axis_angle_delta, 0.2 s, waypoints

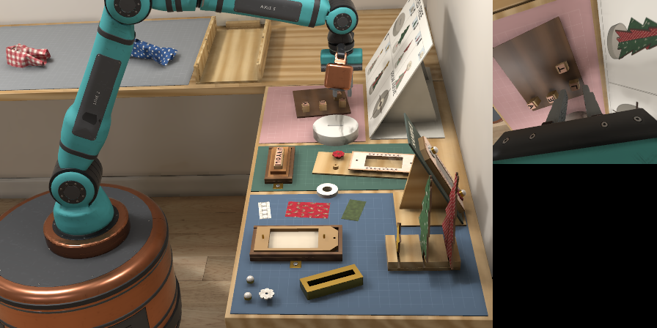R 837 143 856, 0 0 -100, 100 6 0, 29. Camera 983 -1813 1862, -18 83 -53, 98 17 -8

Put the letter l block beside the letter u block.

position: 0.0 0.0 -0.4; rotation: 0.11 -0.66 -0.74 0.3
